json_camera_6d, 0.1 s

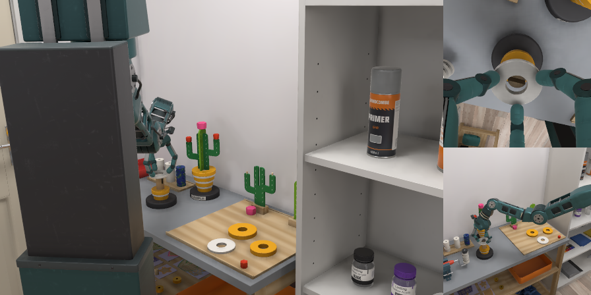R -220 78 1779, 4 95 30, 50 24 -83, 51, tips 0 -33 152, 30 17 152, -29 17 152. Base. Camera 724, -3 -95 -30
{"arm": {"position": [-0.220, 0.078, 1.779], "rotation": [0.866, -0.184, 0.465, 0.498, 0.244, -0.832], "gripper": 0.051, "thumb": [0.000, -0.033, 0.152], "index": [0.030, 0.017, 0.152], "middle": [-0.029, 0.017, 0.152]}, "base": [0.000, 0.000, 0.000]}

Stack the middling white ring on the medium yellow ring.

{"arm": {"position": [-0.219, 0.080, 1.779], "rotation": [0.866, -0.184, 0.466, 0.499, 0.244, -0.831], "gripper": 0.036, "thumb": [0.000, -0.025, 0.150], "index": [0.018, 0.011, 0.148], "middle": [-0.018, 0.011, 0.148]}, "base": [0.000, 0.000, 0.000]}
